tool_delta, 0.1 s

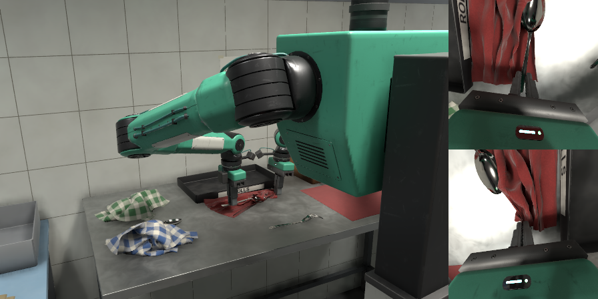R 190 544 1343, -10 99 -6, -42 1 91, 2. L 15 523 1209, 1 100 2, 49 1 -87, 10. Base. Camera 567, -1 27 96, 100 3 0

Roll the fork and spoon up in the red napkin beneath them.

R496503500499499501498 L496502501499499501496
